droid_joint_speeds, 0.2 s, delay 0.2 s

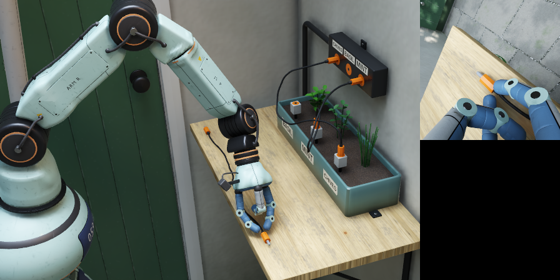R joints -3 38 105 -60 42 -50, 508 -117 32, 12 -57 -81, -20 79 -58, 21, tips 0 28 99, 12 7 147, -12 6 147. Torso joints 291. Camera 402 -1213 985, 0 84 -54, 99 -6 -8

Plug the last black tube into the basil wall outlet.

[0.00, 0.02, -0.01, -0.02, -0.01, 0.03, 0.86, 0.000, 0.000, 0.005, 0.000, 0.000, 0.000, 0.000, 0.000, 0.000, 0.000]
